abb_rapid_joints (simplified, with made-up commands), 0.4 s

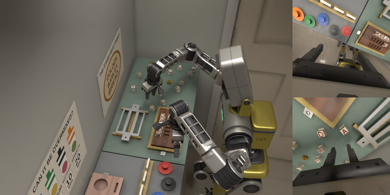R joints 102 43 -88 99 90 -100 -82, 476 -210 74, 13 -12 -99, 68 73 0, 35. L joints 155 50 -117 106 -45 104 -124, 325 229 243, 0 0 -100, 7 -100 0, 110. Torso joints 369. Base. Camera 345 1084 1382, 8 -70 -71, -99 -10 -2
T_ROB_R: MoveAbsJ [102.1,43.3,-88.5,98.6,90.4,-99.7,-82.4], v10, fine, tool0;
T_ROB_R: g_MoveTo 34.8;
T_ROB_L: MoveAbsJ [155.1,49.8,-117.1,106.5,-45.4,104.1,-124.0], v10, fine, tool0;
T_ROB_L: g_MoveTo 110.0;
Set_torso [368.8];
Set_base [0.0,0.0,0.0];

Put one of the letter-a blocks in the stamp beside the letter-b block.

T_ROB_R: MoveAbsJ [98.2,50.0,-86.6,86.5,83.3,-87.2,-137.7], v300, fine, tool0;
T_ROB_L: MoveAbsJ [155.1,49.7,-117.1,106.2,-45.4,104.2,-124.0], v10, fine, tool0;
Set_torso [367.4];
